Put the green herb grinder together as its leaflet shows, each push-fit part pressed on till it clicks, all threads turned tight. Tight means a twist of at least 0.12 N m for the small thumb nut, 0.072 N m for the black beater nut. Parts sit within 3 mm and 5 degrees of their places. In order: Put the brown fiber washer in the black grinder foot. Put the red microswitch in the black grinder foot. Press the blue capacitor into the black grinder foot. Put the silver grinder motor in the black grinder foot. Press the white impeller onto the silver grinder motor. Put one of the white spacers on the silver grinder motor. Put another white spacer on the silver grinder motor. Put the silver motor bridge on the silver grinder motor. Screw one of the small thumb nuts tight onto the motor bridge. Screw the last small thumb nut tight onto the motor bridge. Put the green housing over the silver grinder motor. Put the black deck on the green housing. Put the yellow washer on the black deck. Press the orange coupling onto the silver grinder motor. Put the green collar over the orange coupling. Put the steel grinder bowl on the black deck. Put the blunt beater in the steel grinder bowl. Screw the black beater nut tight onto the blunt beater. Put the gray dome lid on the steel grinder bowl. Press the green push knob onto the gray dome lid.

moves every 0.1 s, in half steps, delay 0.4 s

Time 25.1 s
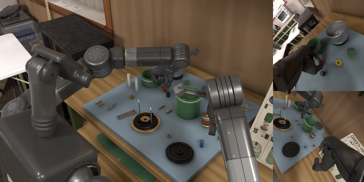C536 R544637398500600500534500594025t517519606i516575608m506544574r490540566l479539559e540638315 L518672498500600500561500421004t515468624i516441625m507456567r491460558l479460553e454625476

L465432442e475420481
L459430428500496500500e469416472
L454436420500496500500e468418468
L452442416e468424464
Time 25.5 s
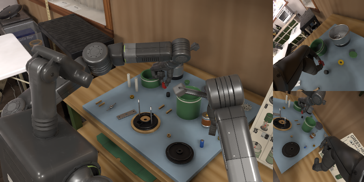C536 R544637398500600500534500594025t517519606i516575608m506544574r490540566l479539559e540639315 L517664496500600500561500421004t515468624i516441625m507456564r490459557l478460552e454621475

L450446411500498500500e466428460
L450454409e470438458
L449464405498496500500e474450463
L447478403e478460467
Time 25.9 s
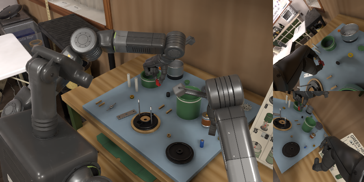C536 R544637398500600500534500594025t517519606i516575608m506544574r490540566l479539559e540639316 L508650479500600501563500423005t515468624i516441625m507455563r490458556l478459551e445600469

L449496405498496502500e485474477
L452518414e498494494
L461544430500498500500e515520515
L471566447500498500500e529544531
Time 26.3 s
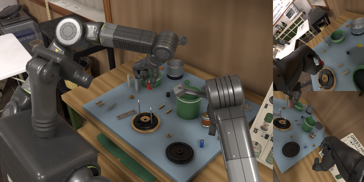C536 R544637398500600500534500594025t517519606i516575608m506544574r490540566l479539559e541639316 L498643460501600501565500424005t515468624i516441625m507455563r490458556l478459551e439588461

L482574467e536558538
L489572481498498500500e531546524
L494556492498498500500e518522505
L494538496e508504494
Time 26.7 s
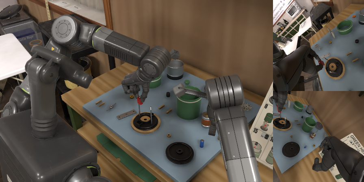C536 R544637398500600500534500594025t517519606i516575608m506544574r490540566l479539559e541639316 L490649446501600501566501425005t515468624i516441625m507455563r490458556l478459551e439588461

L496516500
hold
L498500502
hold
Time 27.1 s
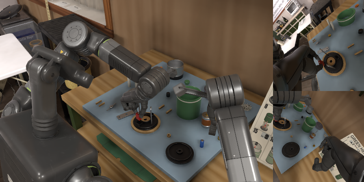C536 R544637398500600500534500594025t517519606i516575608m506544574r490540566l479539559e541639316 L489663443500600501567500426005t515468624i516441625m507455563r490458556l478459551e444596466

hold
hold
hold
L498500500
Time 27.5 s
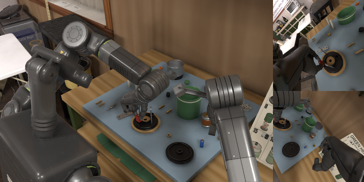C536 R544637398500600500534500594025t517519606i516575608m506544574r490540566l479539559e540639316 L489664443500600500567500426005t515468624i516441625m507455563r490458556l478459551e444596466

L500504502
L500506502500502500500
L498506502
L496504500
L496504500
hold
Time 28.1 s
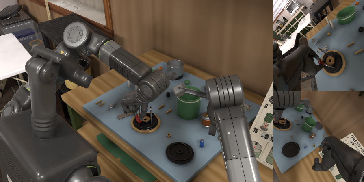C536 R544637398500600500534500594025t517519606i516575608m506544574r490540566l479539559e540639316 L489664443500600500567500426005t515468624i516441625m507455563r490458556l478459551e445597466

L498504500
L498504500
L498506500e502498494
L498498500e500498498
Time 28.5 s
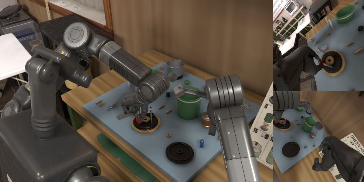C536 R544637398500600500534500594025t517519606i516575608m506544574r490540566l479539559e540639316 L489666443500600500566500425005t515467624i516441625m507455563r490458556l478459551e445597466

hold
hold
hold
hold
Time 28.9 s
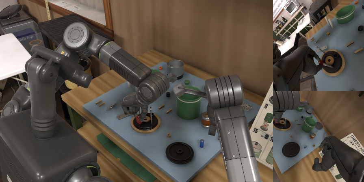C536 R544637398500600500534500594025t517519606i516575608m506544574r490540566l479539559e540638316 L489666443500600500566500425004t515467624i516441625m507455563r490458556l478459551e445596466

hold
L496498500
L496494500
L496492502
hold
L496498502
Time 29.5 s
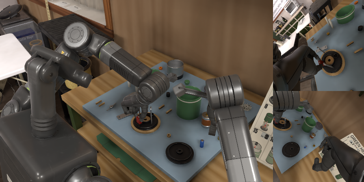C536 R544637398500600500534500594025t517519606i516575608m506544574r490540566l479539559e540638315 L489666443500600500566500425004t515467624i516441625m507455563r490458556l478459551e445597466

L496502502
L496504500
L498504500
L498504500
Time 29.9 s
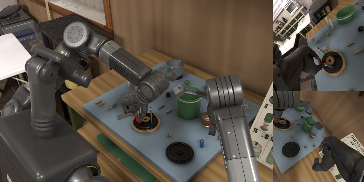C536 R544637398500600500534500594025t517519606i516575608m506544574r490540566l479539559e540638315 L489665443500600500566500425004t515467624i516441625m507455563r490458556l478459551e445596466

L498504500
L498498500
hold
hold
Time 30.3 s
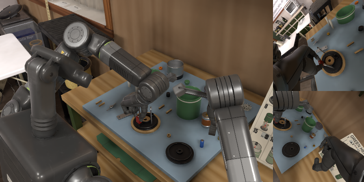C536 R544637398500600500534500594025t517519606i516575608m506544574r490540566l479539559e540638315 L489666443500600500567500425004t515467624i516441625m507455563r490458556l478459551e445597466

hold
hold
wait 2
L496496500
L496494500
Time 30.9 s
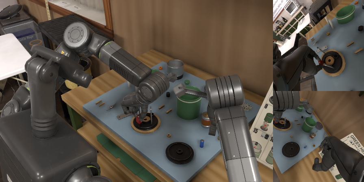C536 R544637398500600500534500594025t517519606i516575608m506544574r490540566l479539559e540638315 L489666443500600500566500425004t515467624i516441625m507455563r490458556l478459551e445597466

hold
L498496500500502500500
L500498500
L498502500
L498504500
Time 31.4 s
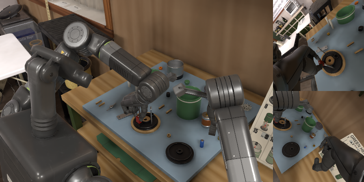C536 R544637398500600500534500594025t517519606i516575608m506544574r490540566l479539559e540638315 L489665443500600500566500425004t515467624i516441625m507455563r490458556l478459551e445596466

L496504500
L498504500
L498506500
L498498500
